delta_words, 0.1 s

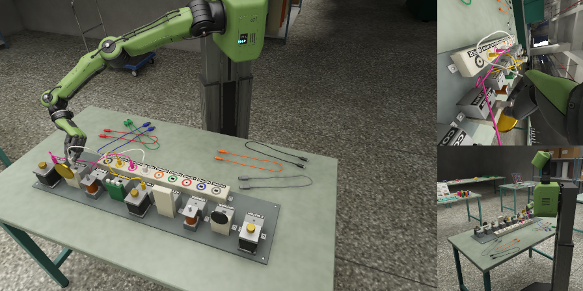R -540 668 707, -16 72 -67, 96 -4 -28, 4, tips 14 32 125, 16 58 126, 6 45 62, -10 43 56. Base. Camera 796, -1 66 75, 100 1 0

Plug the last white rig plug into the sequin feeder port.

R down 6 away 3 tipnear 1 cw 3 tipright 3 close 4t502511497i502488496m500500500r500499501 B500500500
